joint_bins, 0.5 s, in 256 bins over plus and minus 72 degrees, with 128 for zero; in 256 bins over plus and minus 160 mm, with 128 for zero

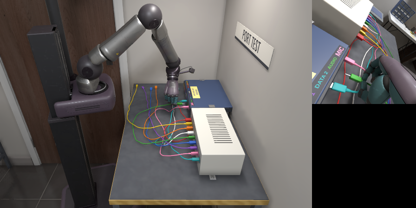R joints 14 52 34 102 121 -75 -13, 469 -21 50, 3 -2 -100, -38 -93 0, 0, tips 17 36 106, 20 50 108, 7 44 63, -10 42 56, -22 41 51. Torso joints 696. Base. Camera 104 -1018 710, 21 82 -52, 97 -26 -1

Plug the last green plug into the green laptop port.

127 129 127 126 127 128 130 1 128 128 128 128 128 128 128 128 128 128 128 128 128 128 128 128 128 128 128
